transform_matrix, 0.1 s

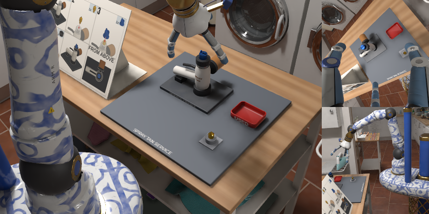R 496 231 1137, 39 25 -89, -61 -65 -45, 142, tips 0 -82 147, 71 41 147, -71 41 147. Base. Camera 98 -520 1699, 25 69 -68, 92 -39 -5
matrix: 0.691 -0.609 0.388 0.496 -0.716 -0.651 0.253 0.231 0.098 -0.453 -0.886 1.137; gripper: 0.142; thumb: 0.000 -0.082 0.147; index: 0.071 0.041 0.147; middle: -0.071 0.041 0.147
base: 0.000 0.000 0.000

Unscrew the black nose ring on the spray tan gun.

matrix: 0.691 -0.609 0.389 0.495 -0.716 -0.650 0.254 0.230 0.098 -0.454 -0.885 1.137
base: 0.010 0.007 -0.001
